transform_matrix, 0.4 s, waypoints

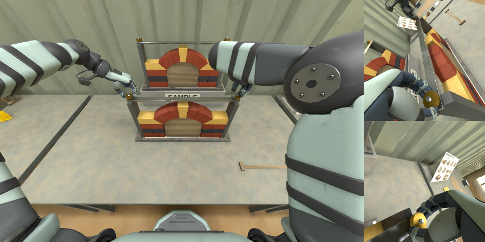R 565 -236 289, -1 0 -100, 42 -91 0, 22, tips 13 22 104, 20 56 105, 5 57 105, -9 36 47. L 566 229 289, 1 1 -100, -35 94 0, 24, tips 11 -22 104, 20 -58 106, 5 -57 106, -8 -34 51. Base. Head 0 48. Camera 136 2 604, 67 0 -75, 0 -100 0
right matrix: 0.910 0.415 -0.009 0.565 0.415 -0.910 -0.001 -0.236 -0.009 -0.003 -1.000 0.289; gripper: 0.022; thumb: 0.013 0.022 0.104; index: 0.020 0.056 0.105; middle: 0.005 0.057 0.105; ring: -0.009 0.036 0.047
left matrix: -0.937 -0.348 0.007 0.566 -0.348 0.937 0.007 0.229 -0.009 0.004 -1.000 0.289; gripper: 0.024; thumb: 0.011 -0.022 0.104; index: 0.020 -0.058 0.106; middle: 0.005 -0.057 0.106; ring: -0.008 -0.034 0.051
base: 0.000 0.000 0.000
head: -0.001 0.837

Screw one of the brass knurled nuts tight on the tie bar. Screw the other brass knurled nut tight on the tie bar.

right matrix: 0.997 0.074 -0.004 0.564 0.074 -0.997 0.002 -0.234 -0.003 -0.002 -1.000 0.291; gripper: 0.025; thumb: 0.013 0.021 0.104; index: 0.020 0.059 0.105; middle: 0.005 0.060 0.105; ring: -0.009 0.036 0.048
left matrix: -0.999 0.032 0.003 0.564 0.032 0.999 0.002 0.230 -0.003 0.002 -1.000 0.290; gripper: 0.026; thumb: 0.011 -0.020 0.104; index: 0.020 -0.060 0.106; middle: 0.005 -0.059 0.106; ring: -0.008 -0.035 0.050
